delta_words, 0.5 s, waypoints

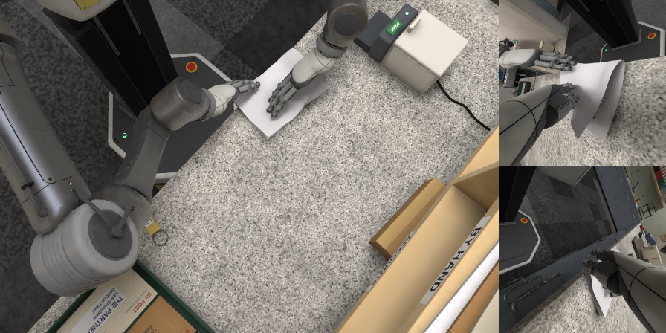R -52 934 326, 28 90 -33, 39 21 90, 40, tips 30 105 101, 29 155 104, 5 166 110, -19 157 105. L 155 926 391, 35 87 -34, 93 -29 23, 39, tips 31 -105 101, 29 -155 105, 4 -166 110, -19 -156 105. Camera 953, -1 97 23, 100 1 0

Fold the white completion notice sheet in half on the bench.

R left 3 up 27 near 2 close 1t500500500i500499500m500500500r500500499 L right 0t500501500i500500499m500500500
